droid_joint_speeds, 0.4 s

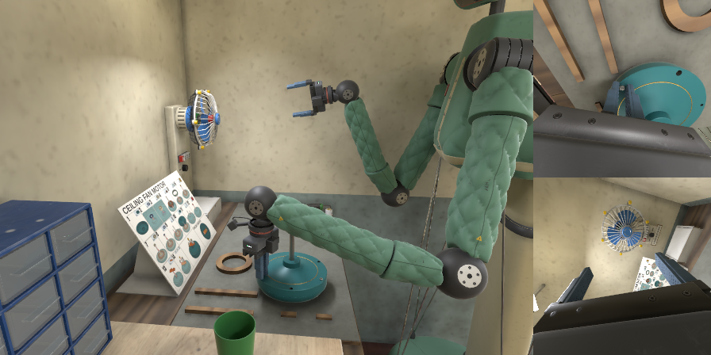R joints 19 -6 -27 134 -21 -75 78, 701 1 1346, 98 11 -17, -10 -42 -90, 110. L joints 8 27 7 100 27 -110 163, 659 519 903, 0 -1 -100, -26 -96 1, 13. Torso joints 901. Base. Camera 402 1270 1403, 30 -92 -27, -95 -31 0

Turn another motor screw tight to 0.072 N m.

[0.00, 0.00, 0.00, 0.00, 0.00, 0.00, 0.00, 0.00, -0.01, 0.00, 0.00, 0.01, -0.01, 0.01, 0.01, 1.00, 0.000, 0.000, 0.000, 0.000]
